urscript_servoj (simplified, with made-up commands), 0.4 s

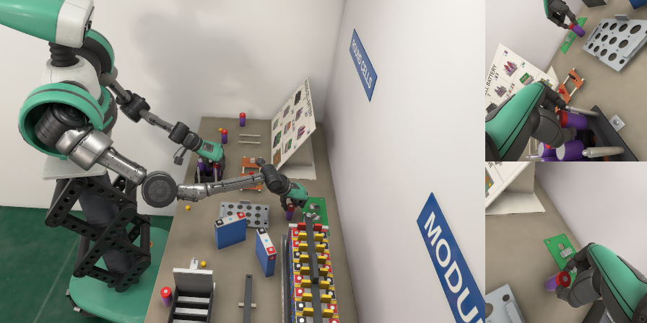R joints 49 22 -29 50 42 -52 -11, 665 -256 864, 0 0 -100, 97 26 0, 14, tips 15 27 124, 15 66 125, 7 45 63, -10 43 56, -22 42 51. L joints 24 15 -57 105 -11 -78 33, 440 -17 869, 20 23 -95, -92 39 -10, 15, tips 12 -24 124, 16 -62 125, 7 -45 63, -10 -43 56, -22 -42 51. Torso joints 337. Base. Camera 322 -1040 1785, 16 74 -65, 98 -20 1
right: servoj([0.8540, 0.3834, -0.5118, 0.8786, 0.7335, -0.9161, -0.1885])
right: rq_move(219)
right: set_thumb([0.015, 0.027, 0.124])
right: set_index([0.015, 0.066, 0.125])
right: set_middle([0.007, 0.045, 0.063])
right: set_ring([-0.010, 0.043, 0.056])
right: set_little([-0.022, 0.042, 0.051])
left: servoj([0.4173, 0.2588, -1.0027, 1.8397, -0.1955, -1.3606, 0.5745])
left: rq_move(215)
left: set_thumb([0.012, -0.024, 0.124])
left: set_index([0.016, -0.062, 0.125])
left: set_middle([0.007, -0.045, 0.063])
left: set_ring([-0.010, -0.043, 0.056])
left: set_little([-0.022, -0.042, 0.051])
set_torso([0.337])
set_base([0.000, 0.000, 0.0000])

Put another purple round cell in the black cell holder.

right: servoj([0.8535, 0.3840, -0.5118, 0.8805, 0.7333, -0.9168, -0.1877])
right: rq_move(255)
right: set_thumb([0.016, 0.044, 0.119])
right: set_index([0.018, 0.048, 0.120])
right: set_little([-0.022, 0.042, 0.050])
left: servoj([0.4118, 0.2596, -1.0053, 1.8260, -0.2019, -1.3440, 0.5808])
left: rq_move(255)
left: set_thumb([0.014, -0.042, 0.119])
left: set_index([0.018, -0.045, 0.119])
left: set_little([-0.021, -0.041, 0.052])
set_base([0.000, 0.000, 0.0003])
